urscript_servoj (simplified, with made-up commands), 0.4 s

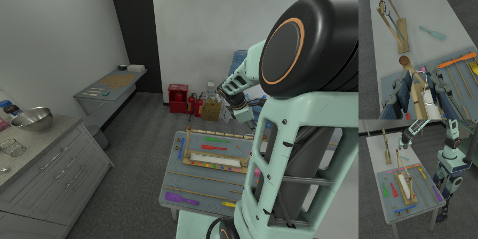R joints -14 17 -11 112 -44 63 -57, 457 -153 1167, 0 -66 -75, -100 6 -6, 27. Torso joints 456. Base. Camera 0 149 1599, 73 13 -67, 17 -98 0
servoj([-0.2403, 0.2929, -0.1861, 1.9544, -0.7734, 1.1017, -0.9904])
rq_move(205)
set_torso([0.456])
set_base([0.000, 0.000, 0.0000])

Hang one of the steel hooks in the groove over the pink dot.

servoj([-0.3496, 0.4806, -0.2355, 2.0575, -1.0048, 1.0945, -0.5701])
rq_move(210)
set_base([0.000, 0.000, 0.0002])
